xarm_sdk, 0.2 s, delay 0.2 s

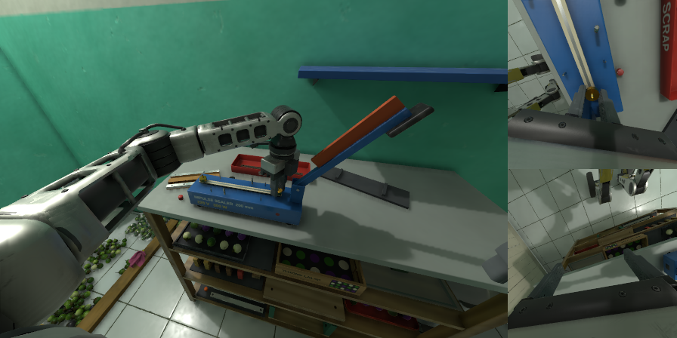R 319 -251 221, 0 0 -100, 0 100 0, 110. L 509 114 90, 0 0 -100, 92 -39 0, 25. Base. Camera 122 34 425, 77 32 -56, 38 -93 0
right.set_servo_cartesian([319.0, -250.6, 220.8, 179.9, 0.2, -179.9])
right.set_gripper_position(850)
left.set_servo_cartesian([508.6, 114.1, 90.1, -179.9, 0.0, 67.0])
left.set_gripper_position(191)
base.move(0.0, 0.0, 0.0)

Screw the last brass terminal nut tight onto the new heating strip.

right.set_servo_cartesian([319.0, -250.6, 220.9, 179.9, 0.2, -179.9])
left.set_servo_cartesian([507.9, 114.4, 90.3, -180.0, 0.0, 14.9])
left.set_gripper_position(0)
base.move(0.2, -0.1, 0.0)
